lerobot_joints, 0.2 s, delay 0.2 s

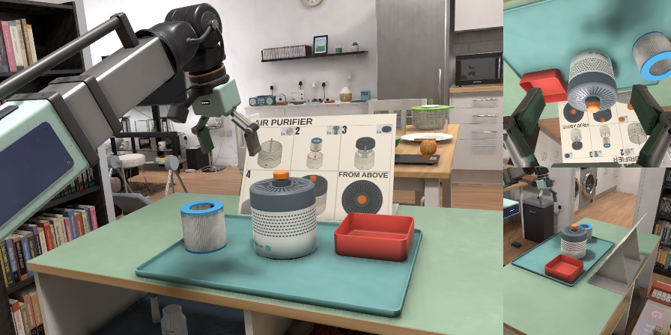R joints 9 115 35 113 0 -97 0, 663 -97 263, 30 -5 -95, 16 99 0, 96. Torso joints 532. Camera -44 -493 405, 87 44 -21, 43 -90 -8
{"j1.pos": 9.0, "j2.pos": 115.1, "j3.pos": 34.7, "j4.pos": 112.9, "j5.pos": 0.1, "j6.pos": -97.2, "j7.pos": 0.0, "grip.pos": 100, "t1.pos": 531.5}

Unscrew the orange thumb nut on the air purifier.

{"j1.pos": 9.0, "j2.pos": 113.3, "j3.pos": 49.8, "j4.pos": 127.2, "j5.pos": 0.2, "j6.pos": -97.2, "j7.pos": 16.4, "grip.pos": 58, "t1.pos": 531.5}
